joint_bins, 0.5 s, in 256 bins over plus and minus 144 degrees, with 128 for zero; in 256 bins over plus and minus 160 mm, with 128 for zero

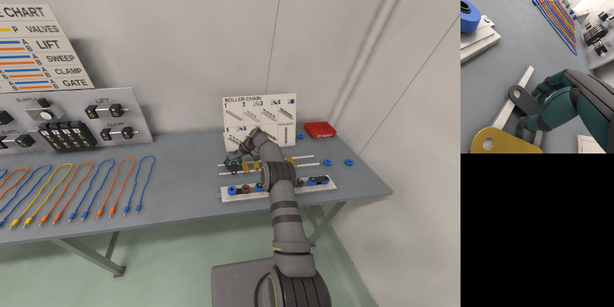R joints 7 66 3 46 37 72 -103, 607 48 18, 0 0 -100, 11 99 0, 39, tips 13 13 105, 18 65 106, 3 65 105. Torso joints 552. Base. Head -8 43. Camera 22 147 669, 72 -10 -68, -14 -99 0

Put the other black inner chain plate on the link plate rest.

129 123 128 131 128 130 130 131 128 128 128 128 128 128 128 128 128 128 128 128 128 128 128
